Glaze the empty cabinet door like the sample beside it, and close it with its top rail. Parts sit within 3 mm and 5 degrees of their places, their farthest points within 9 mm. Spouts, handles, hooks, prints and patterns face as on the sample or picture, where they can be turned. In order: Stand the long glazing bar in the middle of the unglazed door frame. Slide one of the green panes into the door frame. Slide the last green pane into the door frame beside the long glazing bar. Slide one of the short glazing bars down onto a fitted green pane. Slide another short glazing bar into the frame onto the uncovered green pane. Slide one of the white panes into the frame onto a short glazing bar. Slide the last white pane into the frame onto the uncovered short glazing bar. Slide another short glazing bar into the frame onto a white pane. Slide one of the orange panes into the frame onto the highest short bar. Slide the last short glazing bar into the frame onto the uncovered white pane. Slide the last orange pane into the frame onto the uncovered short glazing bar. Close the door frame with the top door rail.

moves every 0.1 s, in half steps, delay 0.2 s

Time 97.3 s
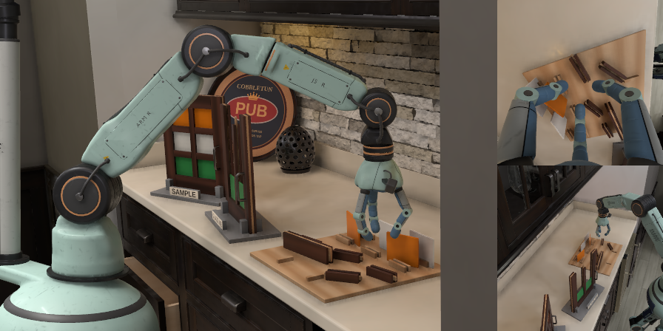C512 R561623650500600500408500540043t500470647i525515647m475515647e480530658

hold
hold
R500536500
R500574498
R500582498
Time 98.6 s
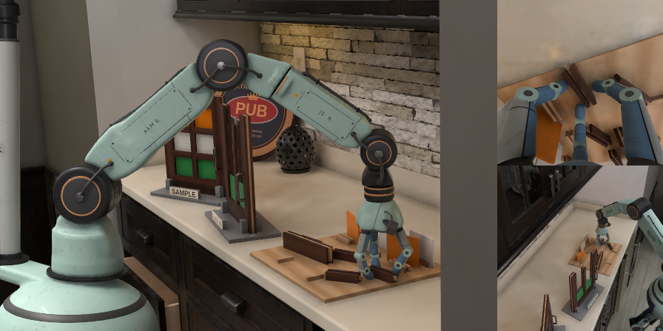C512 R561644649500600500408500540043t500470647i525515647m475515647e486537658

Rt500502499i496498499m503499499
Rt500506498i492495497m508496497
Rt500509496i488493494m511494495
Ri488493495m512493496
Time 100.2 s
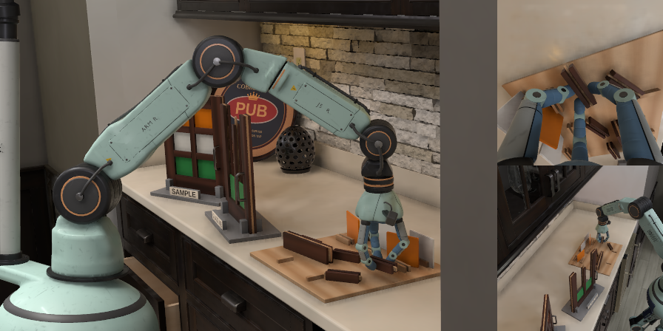C512 R561638649500600500408500540019t500484645i520511647m488506644e484535658

hold
hold
hold
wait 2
R487468522498502501500
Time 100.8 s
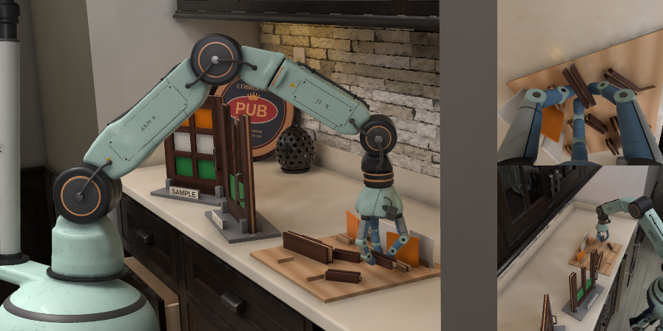C512 R561636649500600500408500540018t500484644i519511647m487505643e484535658

R473436545498504501500
R463422561500504502500
R460426565500506502500t500503499i489492495m506502499
R459428569500506502500
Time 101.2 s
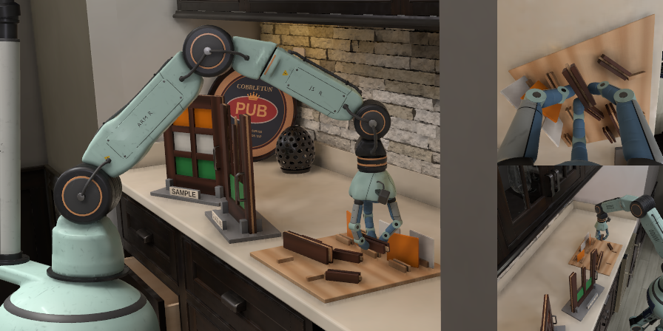C512 R557628656500600499409500541018t500484644i519511647m487504643e480530660

R459432571499506504500
R458432572499506504500
R456434574500506502500
R454438574500506502500
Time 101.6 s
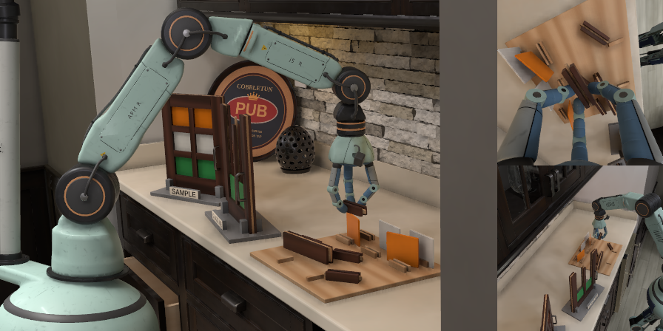C512 R548612671498600499411499546018t500484644i519511647m487505644e468522666

R456440574500504502500
R456442574499504504500
R455442578499506504500
R455446578500506502500
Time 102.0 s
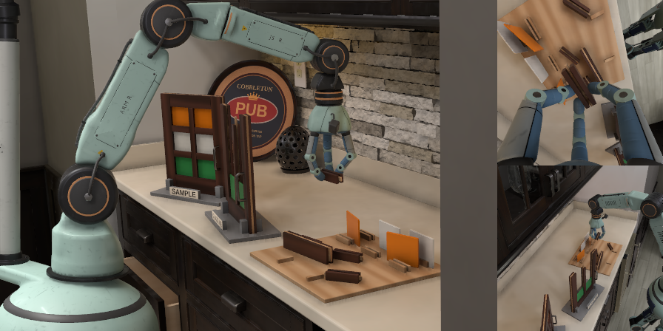C512 R538598687498600498413499549018t500484644i519511647m487505644e458516671

R453446579500506502500
R453448579499506504500
R452450581499506504500
R452454583500506502500
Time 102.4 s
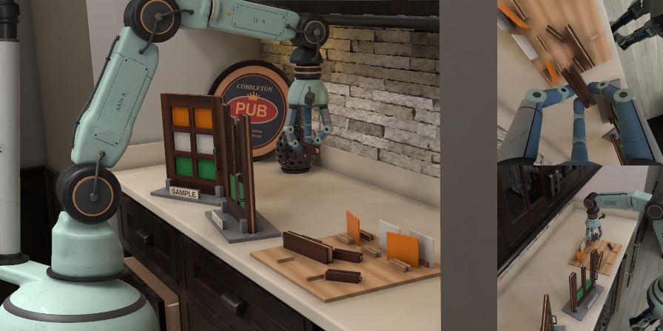C512 R528586704496600497415498553018t500484644i519511647m488505644e451513675

R450456583500506502500
R449458585501506502500
R449460585501504502500
R449464587500504502500
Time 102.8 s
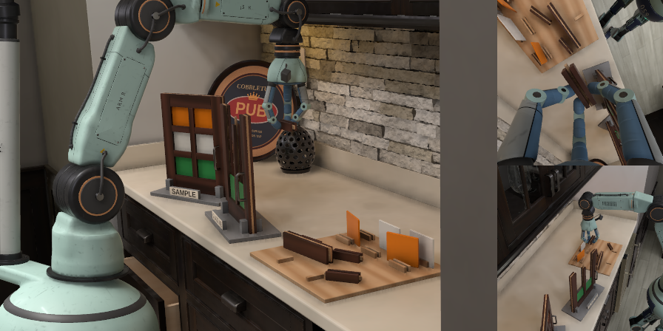C512 R517576722495600496418498557018t500484644i519511647m488505644e447512679

R449470589499506504500
R448476591499506504500
R448478591500506502500
R446486590500506502500
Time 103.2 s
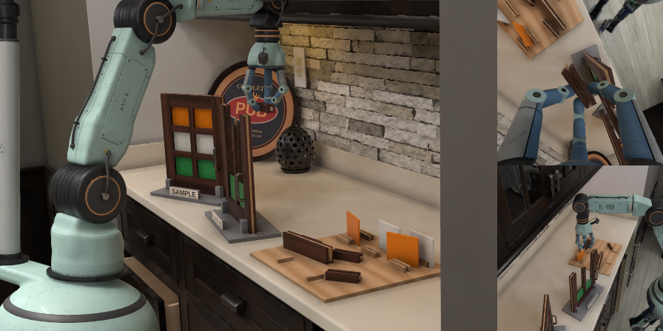C512 R506569741493600496420497560018t500484644i519511647m488505644e446514685

R446492590501506502500
R449500587501506502500
R453506577500504502500
R463512561500504502500
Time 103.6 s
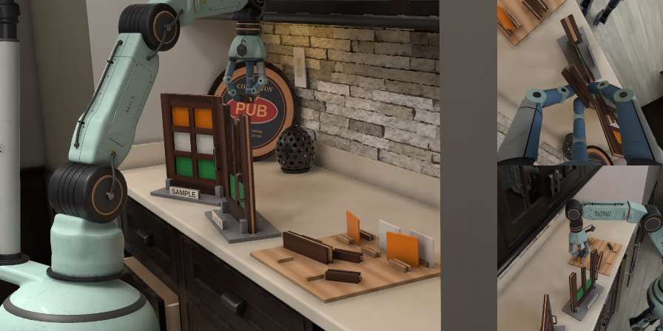C512 R494566761492600496423497564018t500484644i519511647m488505644e447519695

R473512545
R486508524
hold
hold
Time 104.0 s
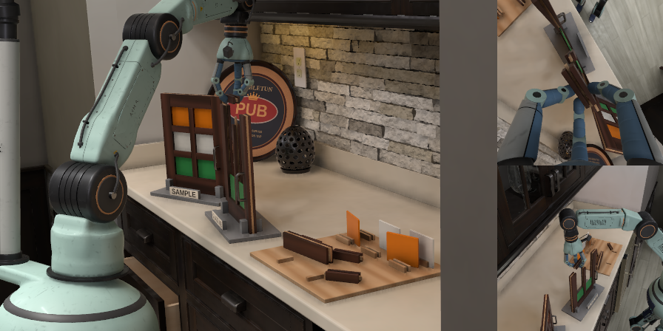C512 R487568773491599495425496566018t500484644i519511647m488505644e447524704

R500500500
hold
R500500500
hold
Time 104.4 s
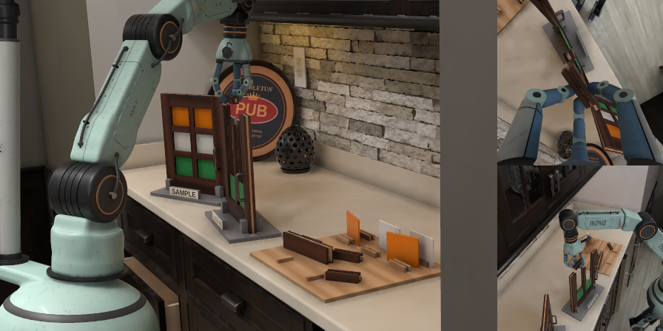C512 R486568774491599496425496566018t500484644i519511647m488505644e447524705

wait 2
R498506500500504498500
R495510497502506499500
R495508497502504499500
hold
